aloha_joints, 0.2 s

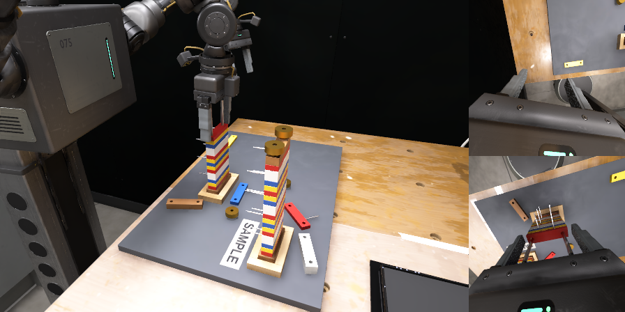R joints 130 4 -119 109 -52 32 -156, 442 -42 181, -5 1 -100, 16 99 0, 93. L joints 139 62 -117 134 -74 16 -44, 424 345 215, 26 -13 -96, -46 -89 0, 75. Torso joints 705. Base. Camera 612 -628 436, -19 86 -48, 98 21 -1
[2.431, 1.074, -2.043, 2.347, -1.291, 0.280, -0.772, 0.68, 2.265, 0.071, -2.069, 1.907, -0.907, 0.564, -2.714, 0.85, 0.705, 0.000, 0.000, 0.000]

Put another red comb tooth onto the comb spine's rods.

[2.349, 1.055, -2.045, 2.358, -1.232, 0.246, -0.910, 0.32, 2.288, 0.075, -2.059, 1.897, -0.915, 0.596, -2.722, 0.81, 0.705, 0.000, 0.000, 0.000]
